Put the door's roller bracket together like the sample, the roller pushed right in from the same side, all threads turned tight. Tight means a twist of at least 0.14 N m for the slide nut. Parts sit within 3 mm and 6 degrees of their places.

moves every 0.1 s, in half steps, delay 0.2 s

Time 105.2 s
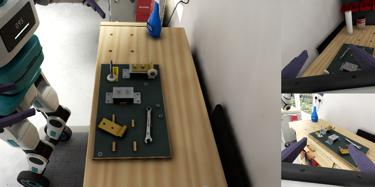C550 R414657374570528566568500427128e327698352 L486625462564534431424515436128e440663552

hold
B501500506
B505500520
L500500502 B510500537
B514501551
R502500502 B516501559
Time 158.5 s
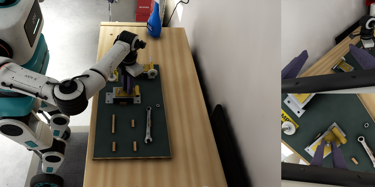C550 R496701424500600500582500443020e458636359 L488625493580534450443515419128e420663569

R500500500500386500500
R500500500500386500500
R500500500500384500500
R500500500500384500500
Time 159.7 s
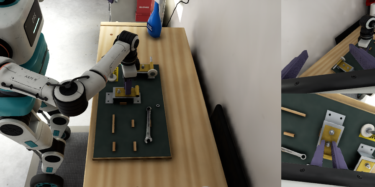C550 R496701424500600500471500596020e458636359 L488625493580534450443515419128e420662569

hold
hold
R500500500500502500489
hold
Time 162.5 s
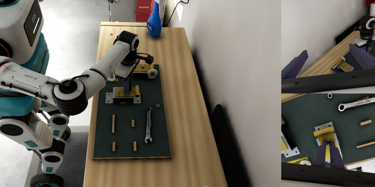C550 R496701424500600500442500419012e458635359 L488625493580534450443515419128e420662569

R500502500500616500500
R500502500500614500500e500494500 Le502500500
R500502500500606500500
R500502500500568500500
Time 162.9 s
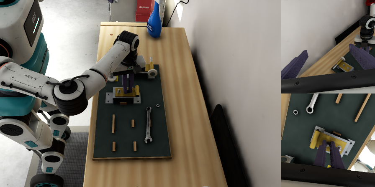C550 R496702424500600500400500492012e458635359 L488625493580534450443515419128e420662569

hold
hold
R500502500500500500500
hold
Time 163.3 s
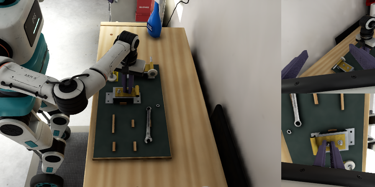C550 R496702424500600500402500522012e458635359 L488625493580534450443515419128e420662569

R500502500500500500510
R500502500500500500508
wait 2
R500500500500492500500
R500500500500452500500
R500500500500408500500
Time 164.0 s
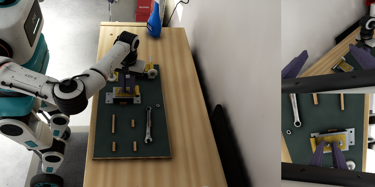C550 R496702424500600500402500522022e458635359 L488625493580534450443515419128e420662569

R500500500500388500500
R500498500500384500500
R500498500500384500500
R500500500500384500500
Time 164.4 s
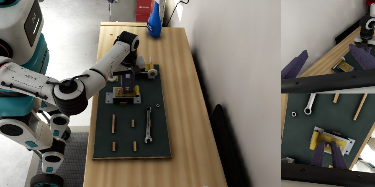C550 R496702424500600500410500456020e458635359 L488625493580534450443515419128e420662569

R500500500500384500500
R502500500500386500500
R500500500500386500500
R500500500500384500500
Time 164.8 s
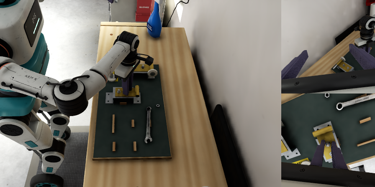C550 R496702424500600500477500403020e458636359 L488625493580534450443515419128e420662569

R500500500500384500500e500496500
R500500500500384500500
R500500500500384500500
R500500500500384500500
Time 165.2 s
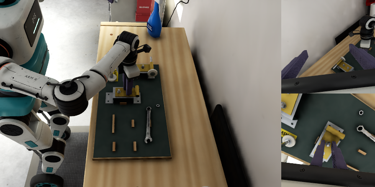C550 R496702424500600500559500419020e458636359 L488625493580534450443515419128e420662569

R500500500500386500500
R500500500500386500500
R500500500500384500500
R500500500500384500500
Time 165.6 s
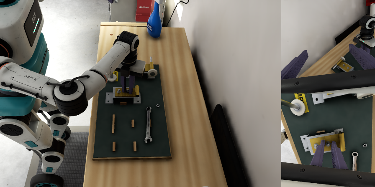C550 R496702424500600500600500493020e458636359 L488625493580534450443515419128e420662569

R500500500498384500500
R500500500498384500500
R500500500500384502500
R500500500500386502500
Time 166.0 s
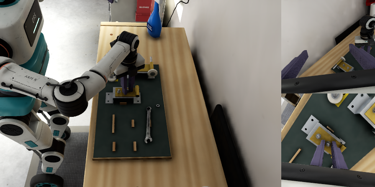C550 R496702424501600500569500572020e458636359 L488625493580534450443515419128e420662569

R500500500500386500500
R500498500500392500500e498492500
R500498500500432500500
hold
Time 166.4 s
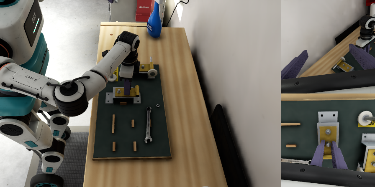C550 R496702424500600500490500599020e458636359 L488625493580534450443515419128e420662569

hold
R500500500500500500500
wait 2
R500500500500500500487
hold
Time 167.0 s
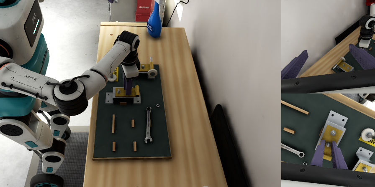C550 R496701424500600500470500595020e458636359 L488625493580534450443515419128e420663569

hold
hold
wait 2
R500500500500508500500
R500500500500546500500
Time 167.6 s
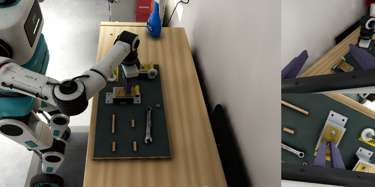C550 R496701424500600500470500595012e458636359 L488625493580534450443515419128e420663569

R500502500500584500500
R500502500500602500500
R500502500500604500500
R500502500500606500500
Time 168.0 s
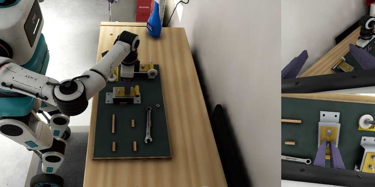C550 R496701424500600500523500597012e458636359 L488625493580534450443515419128e420663569

R500504500500606500500
R500504500500606500500
R500504498500606500500
R500504498500606500500
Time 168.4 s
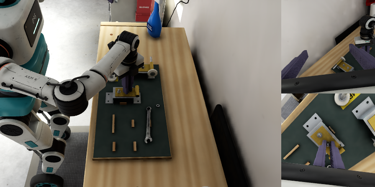C550 R496702424500600500586500552012e458636359 L488625493580534450443515419128e420663569

R500504498500606500500e500494500
R500506498500606500500
R500506498500604500500
R500506498500604500500
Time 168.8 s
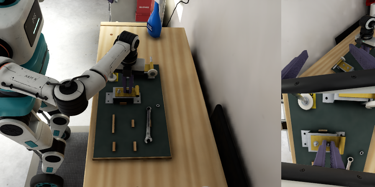C550 R496702425500600500597500475012e458635359 L488625493580534450443515419128e420662569

R500506500500606500500
R498506500500606500500
R498508500500606500500
R498508500500606502500
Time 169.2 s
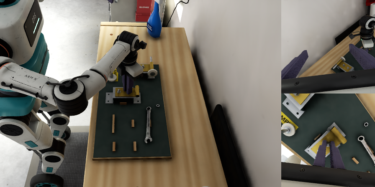C550 R496702424500600500550500413012e458636359 L488625493580534450443515419128e420662569

R498508500500606502500
R498508500500606500500e500498500
R498508500500602500500e500498500
R498508500500586502500
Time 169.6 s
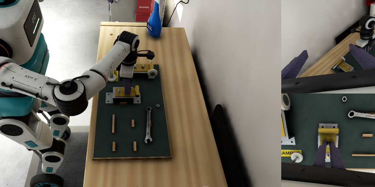C550 R496702424501600500473500404012e458636359 L488625493580534450443515419128e420662569

R500508500500566502500
R500508500500548500500
R500508500500534500500
R500508500500520500500
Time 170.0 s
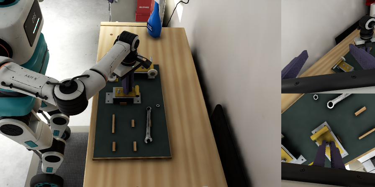C550 R496702424500600500429500429014e458636360 L488625493580534450443515419128e420662569

hold
hold
R500504500500500502510
R500502500
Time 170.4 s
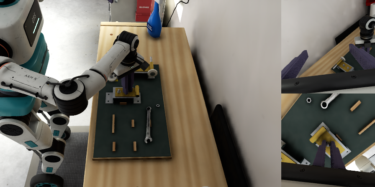C550 R496702424501600500424500436013e458636360 L488625493580534450443515419128e420662569

R500500500
hold
hold
hold
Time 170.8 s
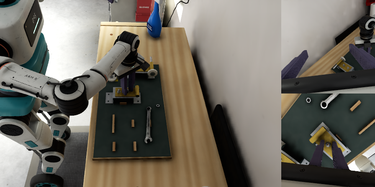C550 R496702424500600500424500435023e458636360 L488625493580534450443515419128e420662569

R500500500
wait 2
R502478500500492500500
R508458498500480500500
R534462490500452500500
R560484480500422500500
R578506476500408500500
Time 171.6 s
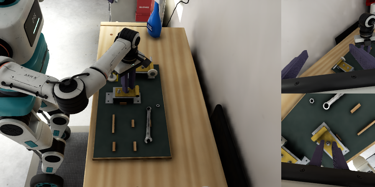C550 R497696424500600500432500427023e458633361 L488625493580534450443515419128e420662569

R582520476500404500500
R582526476500404500500
R582528476500406498500
R574534476500410498500
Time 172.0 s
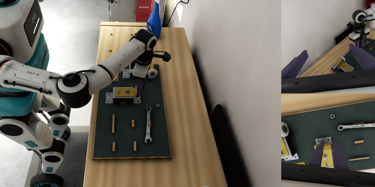C550 R514698419499600500493500400023e461635368 L488625493580534450443515419128e420662569

R562538480500418498500
R538538488500440498500
R516532496500466498500
R506518498500486498500
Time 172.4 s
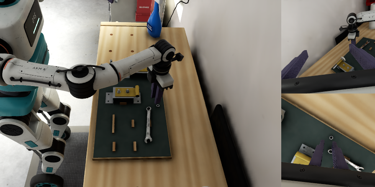C550 R528705414499600500553501415023e463638379 L488625493580534450443515419128e420662569

R500506500500496498500
R500502502
hold
R500502500
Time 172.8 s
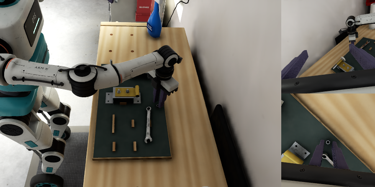C550 R529708414500600500562500422023e463639379 L488625493580534450443515419128e420662569

R500512500
R502524500500498500500
R502524500
R500516500
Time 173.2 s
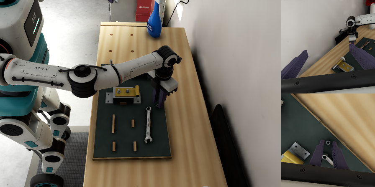C550 R530710414500600500562500422023e463640379 L488625493580534450443515419128e420662569

hold
hold
hold
R502500500500500500485
